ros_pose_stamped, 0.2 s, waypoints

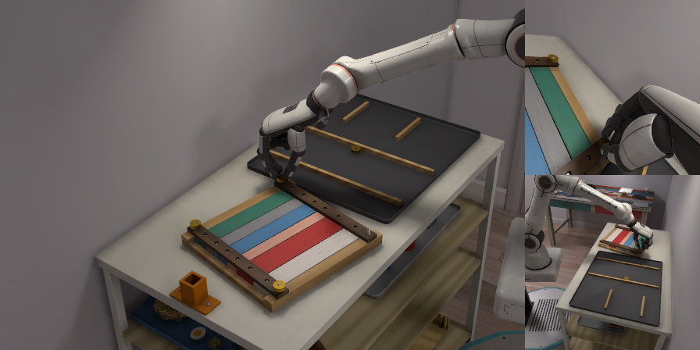R 725 30 73, 4 2 -100, 100 3 4, 7, tips 22 52 177, 33 81 178, 9 79 177, -14 57 94, -30 56 85. Base. Camera 140 1529 1132, 33 -77 -55, -93 -36 -4
pose: {position: {x: 0.7247, y: 0.0300, z: 0.0733}, orientation: {x: 0.696, y: 0.718, z: 0.020, w: 0.009}}
gripper: {position: 0.0071}
thumb: {thumb_x: 0.0216, thumb_y: 0.0520, thumb_z: 0.1769}
index: {index_x: 0.0334, index_y: 0.0814, index_z: 0.1777}
middle: {middle_x: 0.0087, middle_y: 0.0794, middle_z: 0.1775}
ring: {ring_x: -0.0139, ring_y: 0.0571, ring_z: 0.0937}
little: {little_x: -0.0302, little_y: 0.0557, little_z: 0.0847}
base: {forward: 0.0000, left: 0.0000, turn_left: 0.000}

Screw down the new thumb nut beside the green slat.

pose: {position: {x: 0.7227, y: 0.0303, z: 0.0629}, orientation: {x: 0.749, y: 0.663, z: 0.011, w: 0.006}}
gripper: {position: 0.0126}
thumb: {thumb_x: 0.0218, thumb_y: 0.0518, thumb_z: 0.1770}
index: {index_x: 0.0335, index_y: 0.0815, index_z: 0.1784}
middle: {middle_x: 0.0097, middle_y: 0.0909, middle_z: 0.1834}
ring: {ring_x: -0.0139, ring_y: 0.0571, ring_z: 0.0941}
base: {forward: 0.0000, left: 0.0001, turn_left: 0.000}
